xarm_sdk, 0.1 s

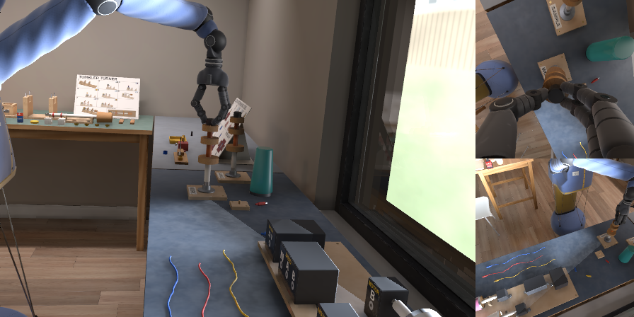R 870 -56 278, 0 0 -100, 92 -39 0, 19, tips 0 -22 176, 15 20 177, -15 20 178. Base. Camera 684 -1747 529, 17 96 -22, 99 -15 7
arm.set_servo_cartesian([869.5, -56.4, 278.3, -179.9, 0.0, 67.0])
arm.set_gripper_position(107)
arm.move_thumb(0.0, -21.9, 175.9)
arm.move_index(15.2, 19.6, 177.2)
arm.move_middle(-15.2, 20.0, 178.0)
base.move(0.0, 0.0, 0.0)

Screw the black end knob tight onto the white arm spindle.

arm.set_servo_cartesian([870.0, -56.7, 280.0, -180.1, -0.1, 67.3])
arm.set_gripper_position(27)
arm.move_thumb(0.0, -10.9, 171.9)
arm.move_index(15.2, 11.6, 174.2)
arm.move_middle(-15.2, 10.0, 175.0)
base.move(-0.1, -0.1, 0.0)
